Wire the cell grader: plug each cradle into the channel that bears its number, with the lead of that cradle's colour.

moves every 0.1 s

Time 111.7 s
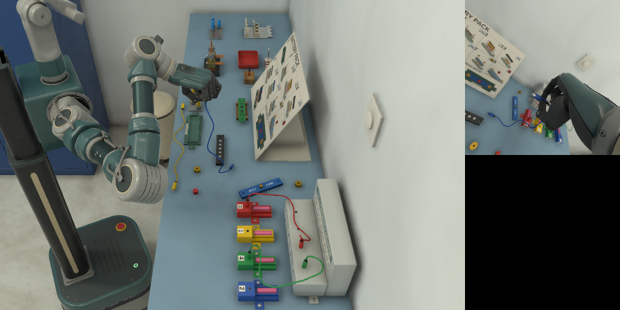C544 R484675490530595499595470500000t518538605i519557608m507545563r490543556l478542551e448678418

hold
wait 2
B498498501
B495492502
B491485503
B487478504
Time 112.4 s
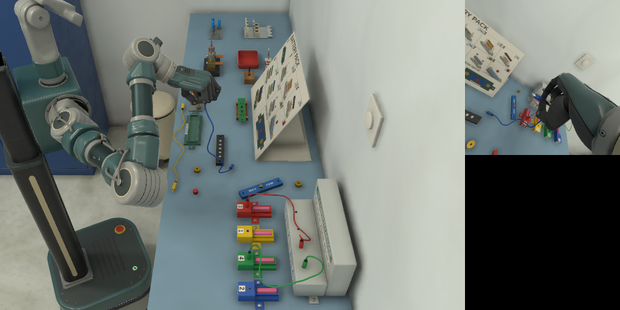C544 R484675486530595499595470501000t518538605i519557608m507545563r490543556l478542551e448678415

B483472506
B480467508
B477463509
B475458510
B473455510
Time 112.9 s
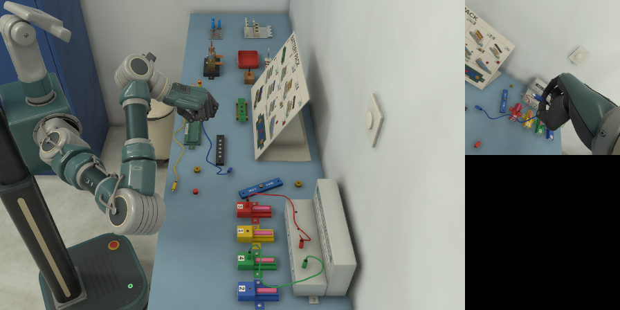C544 R483675466531595500595469504000t518538605i519557608m507545563r490543556l478542551e449678396

B471452511
B469450511
B469448512
B469448512
B469449512
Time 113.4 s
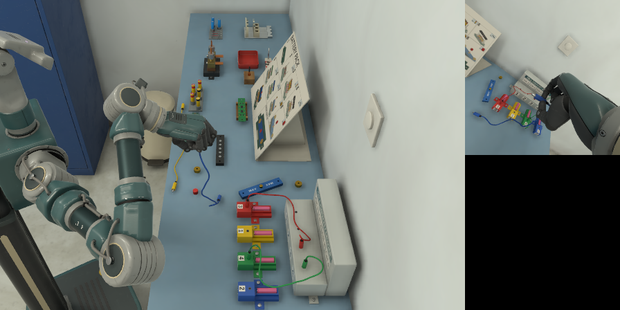C544 R483675442530595502595469507000t518538605i519557608m507545563r490543556l478542551e452678368

B470451511
B472453511
B473456510
B475460510
B478465508
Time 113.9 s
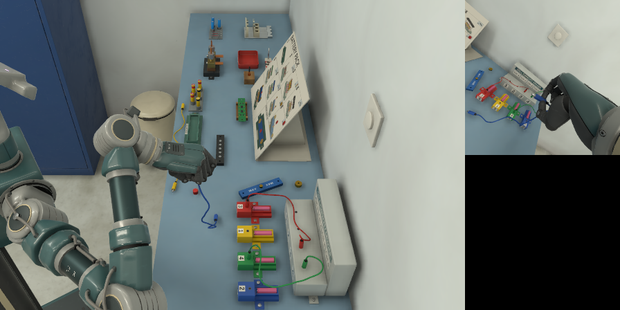C544 R483675415530595503595470512000t518538605i519557608m507545563r490543556l478542551e456678343

B482470507
Rt504525481i507472475 B485475506
B489481505
B492488503
B496494501
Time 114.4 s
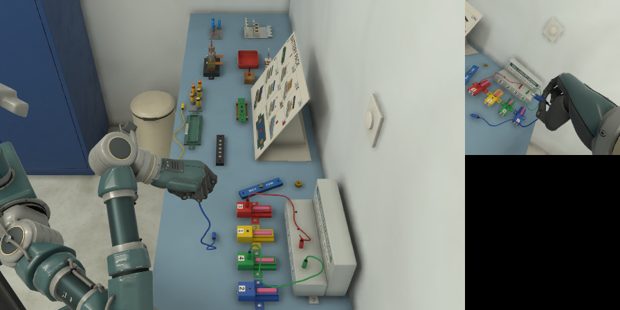C544 R484675405530595504594470513000t518538605i519557608m507545563r490543556l478542551e459678330

hold
hold
hold
hold
hold
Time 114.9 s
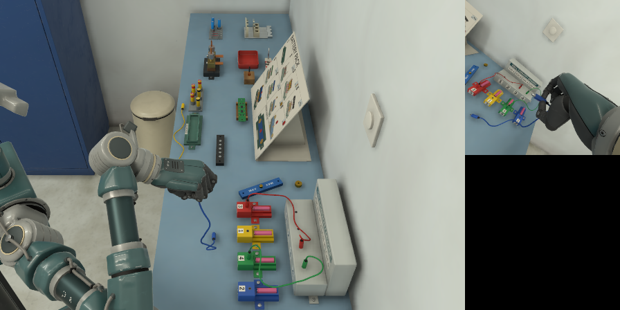C544 R484675405530595503594470513000t518538605i519557608m507545563r490543556l478542551e458678330

hold
hold
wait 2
R505504503497498500500e498499496
R513510506494496499500
R520516508491493499500
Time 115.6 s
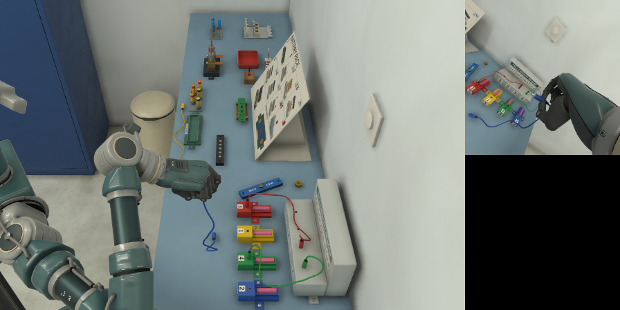C544 R487677406531595500594470517000t518538605i519557608m507545563r490543556l478542551e459677329

R525519510488491499500
R530522512486490498500
R532524514485489497500
R533524514485489498500
R532524513485489498500
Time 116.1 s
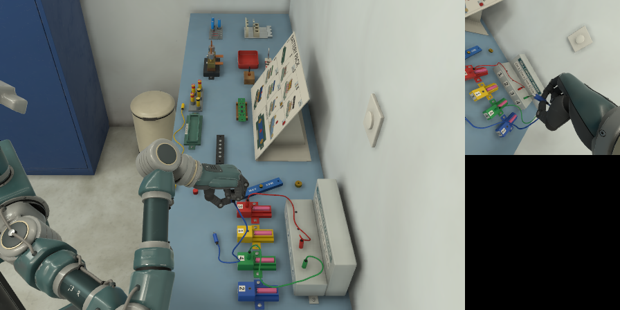C544 R504690412534592481588476542000t518538605i519557608m507545563r490543556l478542551e462680333

R532524514485489497500
R533524514485489497500
R533524514485489498500e509501514
R533524513485489498500
R533524513485489497500
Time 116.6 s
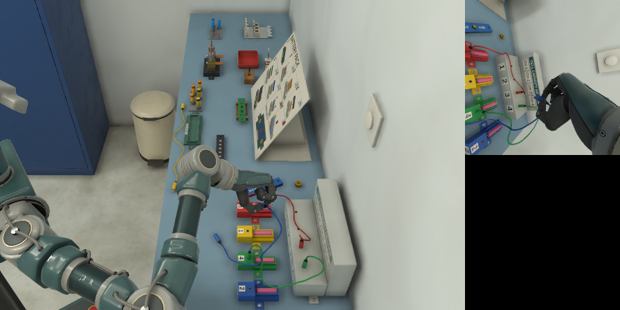C544 R523703418543583464576489564000t518538605i519557608m507545563r490543556l478542551e467682341

R533524514485489498500
R533524514486489498500
R532524514486489498500
R529521512487490498500e508500518
R525519512488491498500e506485519
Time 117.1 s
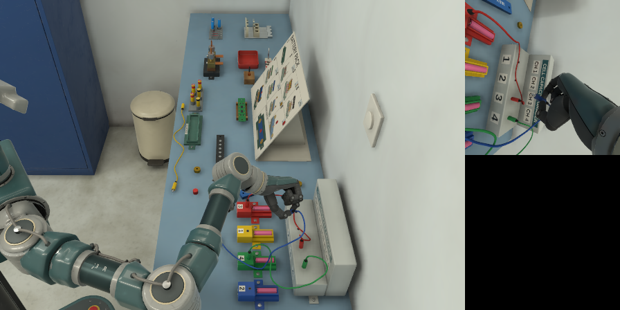C544 R542717425553570452562507578000t518538605i519557608m507545563r490543556l478542551e473683352

R523519511489492498500e504472521
R523522509490492498500e503471523
R521524506492494498500e503481522
R513525502496497499500e504498515
R506523501499498500500e503506507
